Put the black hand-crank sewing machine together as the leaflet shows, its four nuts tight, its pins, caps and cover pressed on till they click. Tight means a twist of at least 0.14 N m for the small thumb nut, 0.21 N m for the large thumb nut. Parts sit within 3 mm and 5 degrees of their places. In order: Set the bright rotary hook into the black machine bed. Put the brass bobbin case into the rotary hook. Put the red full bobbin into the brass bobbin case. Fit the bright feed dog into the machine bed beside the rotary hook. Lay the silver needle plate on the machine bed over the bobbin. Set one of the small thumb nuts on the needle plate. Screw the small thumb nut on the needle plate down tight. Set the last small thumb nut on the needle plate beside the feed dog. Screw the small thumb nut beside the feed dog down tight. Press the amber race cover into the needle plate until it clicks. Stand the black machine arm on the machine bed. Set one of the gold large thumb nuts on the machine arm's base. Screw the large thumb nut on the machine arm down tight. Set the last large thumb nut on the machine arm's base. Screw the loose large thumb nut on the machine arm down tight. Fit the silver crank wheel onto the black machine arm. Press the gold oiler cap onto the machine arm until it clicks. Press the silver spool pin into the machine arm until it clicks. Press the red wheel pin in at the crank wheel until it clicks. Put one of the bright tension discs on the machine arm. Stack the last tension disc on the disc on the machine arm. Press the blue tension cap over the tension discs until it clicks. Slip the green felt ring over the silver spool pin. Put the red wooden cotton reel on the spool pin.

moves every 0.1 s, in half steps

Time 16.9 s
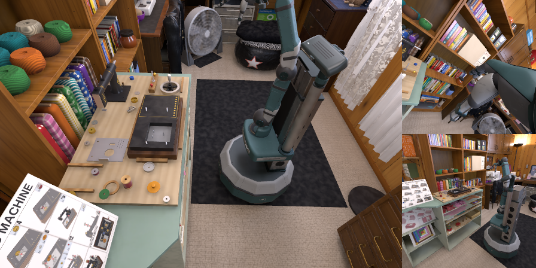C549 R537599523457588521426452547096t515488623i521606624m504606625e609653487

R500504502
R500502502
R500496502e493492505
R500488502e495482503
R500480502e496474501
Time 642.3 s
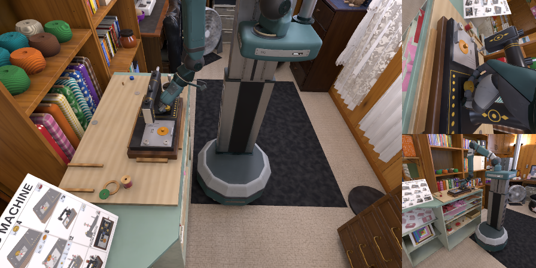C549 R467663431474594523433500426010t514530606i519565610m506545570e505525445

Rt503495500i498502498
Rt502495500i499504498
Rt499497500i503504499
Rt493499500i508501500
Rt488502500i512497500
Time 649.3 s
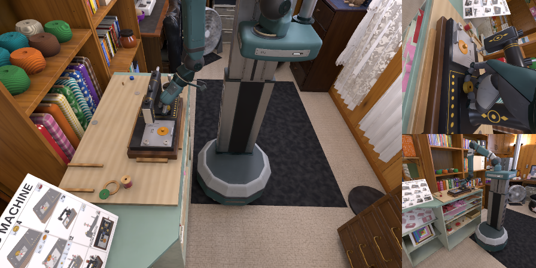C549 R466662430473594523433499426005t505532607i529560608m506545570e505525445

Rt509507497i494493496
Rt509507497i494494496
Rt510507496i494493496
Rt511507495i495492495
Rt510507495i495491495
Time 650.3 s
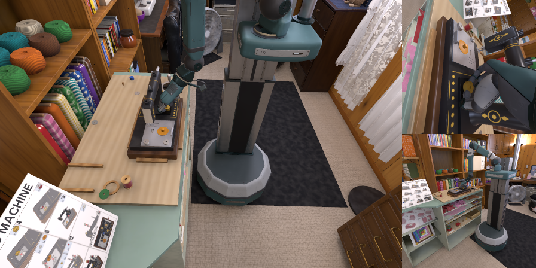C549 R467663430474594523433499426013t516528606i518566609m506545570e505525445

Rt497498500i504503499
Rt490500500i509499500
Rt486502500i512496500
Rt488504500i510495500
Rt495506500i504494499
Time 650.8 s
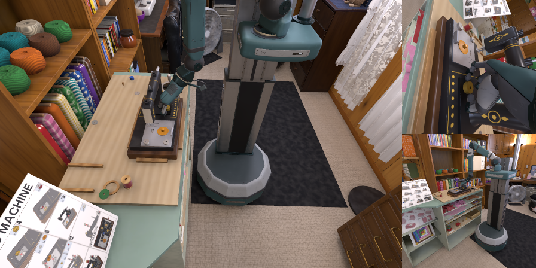C549 R466663430473594523433499426012t503528606i531565608m506545570e505525445

Rt503510499i498491498
Rt508512498i494488497
Rt509509498i494491497
hold
Rt509507497
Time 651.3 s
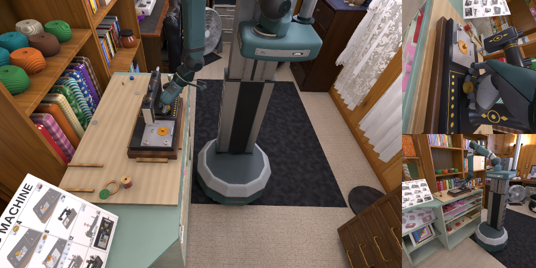C549 R466662430473594523433499426006t505532607i528560608m506545570e505525445

Rt510507497i495493496
Rt510507496i494493495
Rt511507496i494493495
Rt510507496i494492495
Rt510507496i495491495
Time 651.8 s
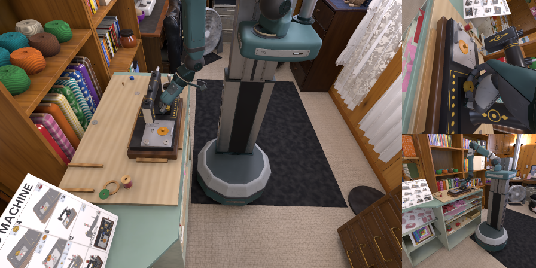C549 R467663431474594523433499426008t511531607i523564609m506545570e505525445

hold
Rt504496500i497500498
Rt503496500i499502498
Rt502495500i500504498
Rt499497500i503503499
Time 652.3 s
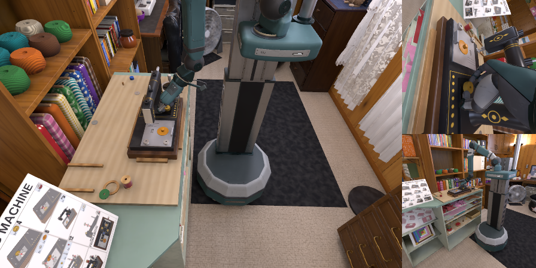C549 R467663430474594523433499426016t516526607i518568608m506545570e505525445

Rt493499500i507501500
Rt488502500i512497500
Rt487504500i512495500
Rt492505500i507494500
Rt500508500i500492499
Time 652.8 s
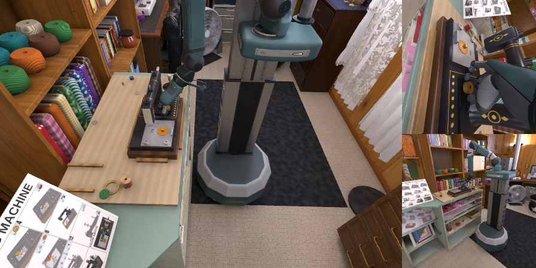C549 R466663430473594523433499426010t503529607i531564608m506545570e505525445

Rt506511498i494489497
Rt508512497i493489496
Rt509508498i495492497
Rt509507497i495493496
Rt510507497i495493496
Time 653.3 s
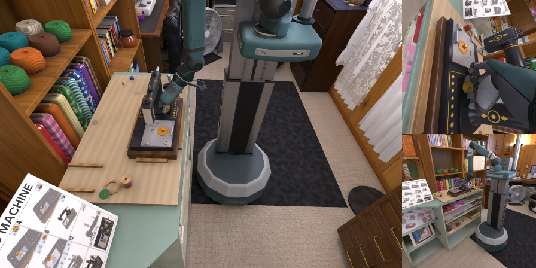C549 R466662430473594523433499426006t505532608i528560608m506545570e505525445

Rt510507496i494494495
Rt510507496i494493495
Rt511507495i494492495
Ri495491495
Rt509507496i496490495
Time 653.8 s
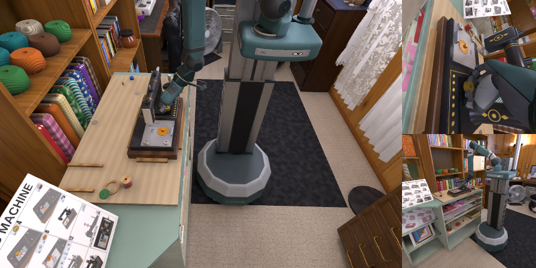C549 R467663431474594523433499426009t513531606i521565610m506545570e505525445

hold
Rt504496501i498501498
Rt502495501i499504498
Rt501495500i501504498
Rt495498500i505502500
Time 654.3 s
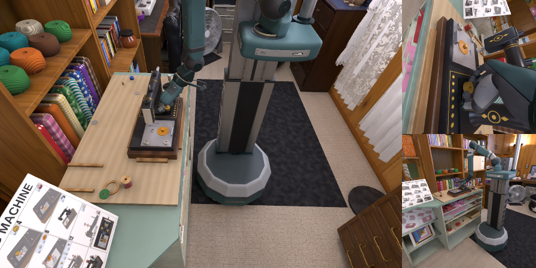C549 R467663430474594523433499426017t516525607i518569608m506545570e505525445

Rt490500500i510499500
Rt487503500i513495500
Rt490504500i509494500
Rt497507500i503493499
Rt504510498i496490497
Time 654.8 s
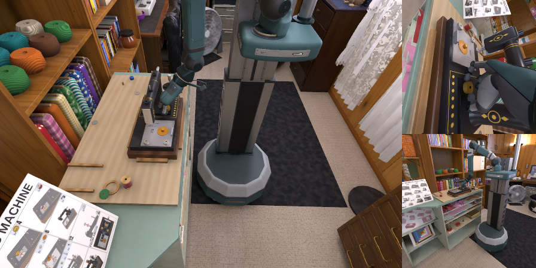C549 R466663430473594523433499426009t503530607i531562608m506545570e505525445

Rt507512497i493489495
Rt509509498
Ri495493497
Rt509507497i495493496
Rt509507496i494493496
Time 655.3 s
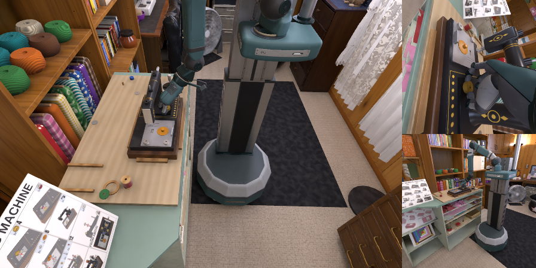C549 R467662430474594523433499426006t506532607i527561608m506545570e505525445

Rt510507496
Rt511507495i494493495
Ri495492495
Rt509507496i495491495
Rt508507496
